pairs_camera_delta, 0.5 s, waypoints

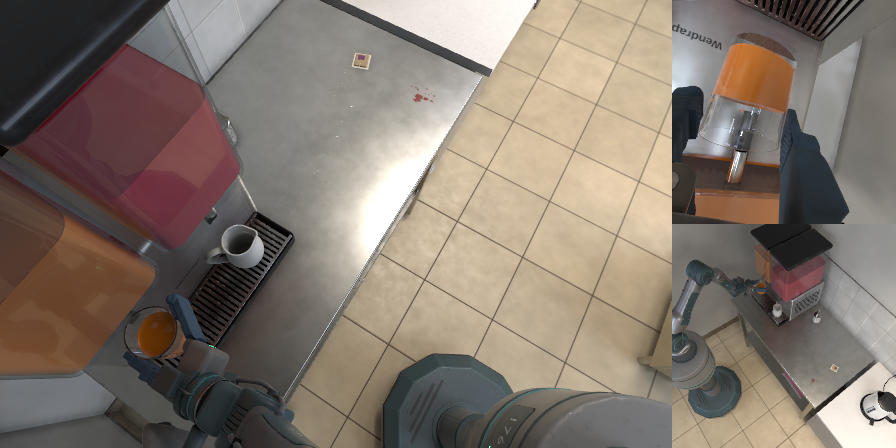R -306 204 611, -84 -19 52, -40 86 -33, 87. Camera 842, -1 -35 -94

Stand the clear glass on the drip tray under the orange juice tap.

position x=-1 y=+21 z=+60 rotation rx=+0.8 ry=+0.5 rz=+0.1 grip=-16
